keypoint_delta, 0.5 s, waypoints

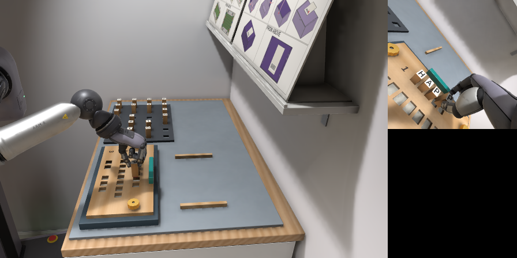R -142 461 672, 0 100 0, 99 0 11, 5, tips 13 26 104, 13 50 105, 5 37 53, -9 36 47. Base. Camera 552, 1 47 88, 100 -3 0

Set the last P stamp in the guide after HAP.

R500502501506499502496499500t501513496i502489496m500500500r500500501 B500500500
